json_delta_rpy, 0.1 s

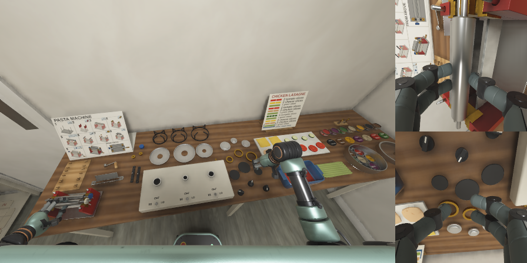R 457 -328 193, 23 0 -97, -3 100 -1, 24, tips 0 -21 146, 12 20 147, -12 20 147. L 289 653 116, 77 7 -63, -63 -6 -77, 17, tips 0 17 145, 12 -17 146, -12 -17 146. Base. Head 0 49. Camera 130 3 844, 66 0 -76, 0 -100 0

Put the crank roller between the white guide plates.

{"left": {"grip": 0.02}}
